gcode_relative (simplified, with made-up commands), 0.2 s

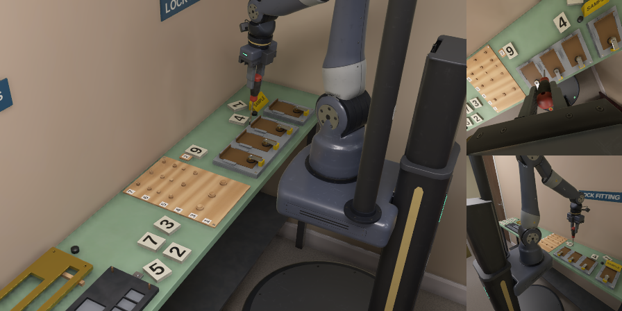R 363 -117 236, 8 0 -100, -27 -96 -2, 26. Base. Camera -260 1253 1008, 37 -74 -57, -89 -46 2

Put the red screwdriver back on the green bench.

G91 G1 X12.0 Y46.9 Z0.0 A-1.7 B-1.0 C14.1 S16.9
